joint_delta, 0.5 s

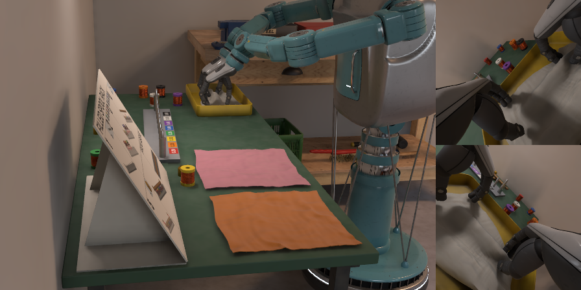R joints 78 59 -87 107 43 -53 56, 555 -266 19, 0 0 -100, 99 13 0, 15, tips 16 31 124, 21 60 125, 5 63 124. L joints 84 -5 -91 69 42 -73 73, 564 -100 31, -5 1 -100, -99 15 5, 52, tips 15 -13 125, 21 -80 126, 4 -80 126. Torso joints 233. Base. Camera 894 1704 535, -17 -92 -34, -98 17 3

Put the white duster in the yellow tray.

R499500500499499501500501t500499500i500500499m500500500 L498495502479501511489502t500501500i500499500m500499500 B500500500
